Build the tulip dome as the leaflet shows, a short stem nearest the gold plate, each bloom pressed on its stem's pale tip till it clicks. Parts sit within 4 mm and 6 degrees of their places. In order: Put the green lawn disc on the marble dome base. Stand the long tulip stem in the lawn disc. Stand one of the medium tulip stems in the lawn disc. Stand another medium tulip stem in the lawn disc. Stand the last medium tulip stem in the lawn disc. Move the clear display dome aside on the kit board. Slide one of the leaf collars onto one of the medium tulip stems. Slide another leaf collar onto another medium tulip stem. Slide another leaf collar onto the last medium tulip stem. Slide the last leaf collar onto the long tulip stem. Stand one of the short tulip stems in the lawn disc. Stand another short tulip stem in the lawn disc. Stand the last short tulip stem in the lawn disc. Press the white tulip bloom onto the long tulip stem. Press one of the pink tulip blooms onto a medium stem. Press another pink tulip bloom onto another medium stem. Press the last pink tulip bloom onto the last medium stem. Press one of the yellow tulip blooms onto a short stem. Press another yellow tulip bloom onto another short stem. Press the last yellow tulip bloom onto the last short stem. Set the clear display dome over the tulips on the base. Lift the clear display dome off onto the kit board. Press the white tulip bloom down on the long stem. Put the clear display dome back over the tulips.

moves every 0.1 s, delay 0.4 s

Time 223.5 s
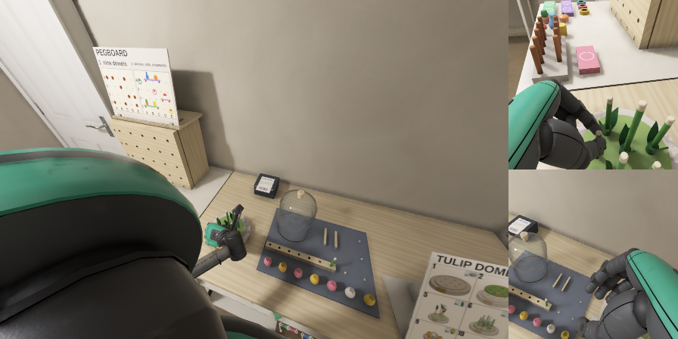C539 R599560281460591512529500596030t515524625i521569626m504570625r488570622l472572609e611554175 L465656349510580559598502480000t515463624i516445625m507455563r490457556l478458551e422601262 E542538

L500500500t501494498i501507497
L500501500t499500500i500501500
Lt500501500i500499500
Lt500501500i500498500
Lt501502500i500498500
Lt500503500i499497500
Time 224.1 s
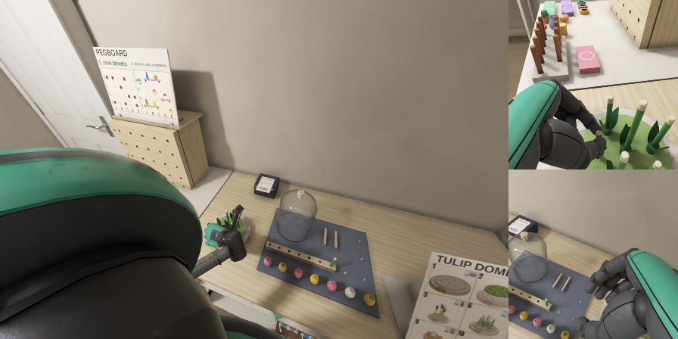C539 R599560281460591512529500596030t515524625i521569626m504570625r488570622l472572609e611554175 L465656348510580559598502480000t515464624i516445625m507455563r490457556l478458551e422601262 E542538

hold
Lt500501500i499497500m500500502r500501502l500501501
Lm500502507r500502506l501502505
Lt501500500i500498500m500501504r500501504l500501504
